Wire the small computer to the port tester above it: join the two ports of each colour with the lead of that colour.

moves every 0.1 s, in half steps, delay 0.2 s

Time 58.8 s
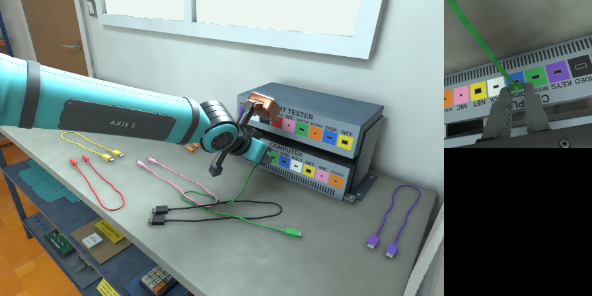C527 R527593422557560556430500571016

R514524534
R511516522
R505508511500498500500
hold
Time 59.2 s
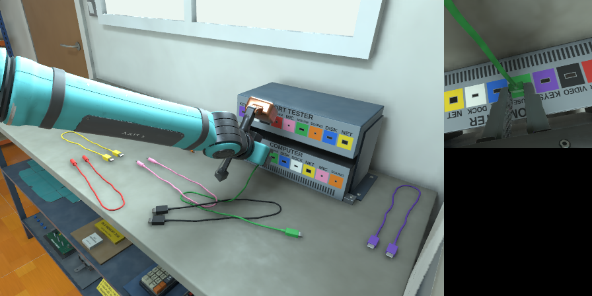C527 R529598429554558561425500566016

hold
hold
hold
R500498500
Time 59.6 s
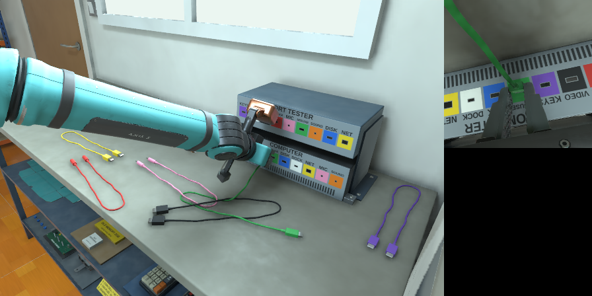C527 R530599429553558562424500565016

R502498502
R505498505
R507498507
R511498511
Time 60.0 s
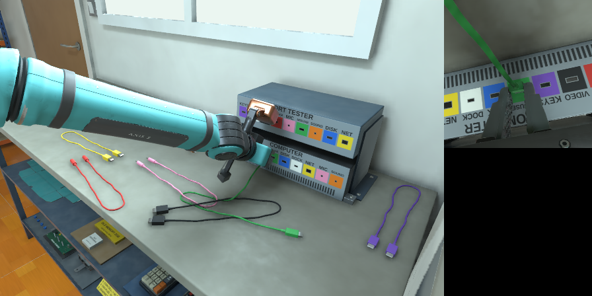C527 R530599430553558562424500565016

R512498516
hold
R507498509
hold
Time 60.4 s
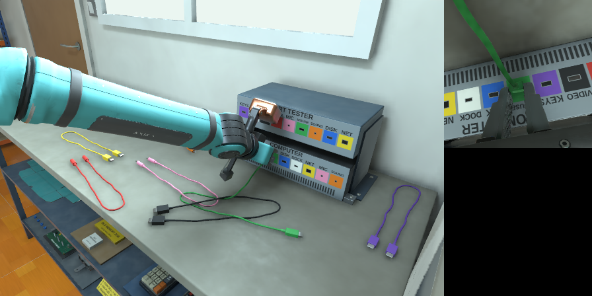C527 R532599431553558562424500565016

hold
R503498504
hold
hold
